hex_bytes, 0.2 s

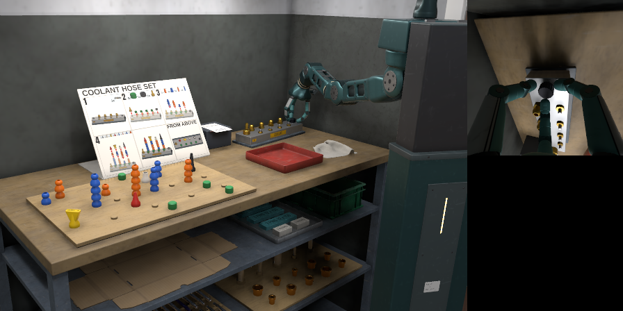R 266 485 2048, -21 97 8, 16 11 -98, 35, tips 0 -26 153, 23 13 152, -22 13 152. Base. Camera 548, 1 31 95, 100 -2 0

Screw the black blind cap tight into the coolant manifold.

7FF80B805800800800C2A800800800800800800800800800800800800
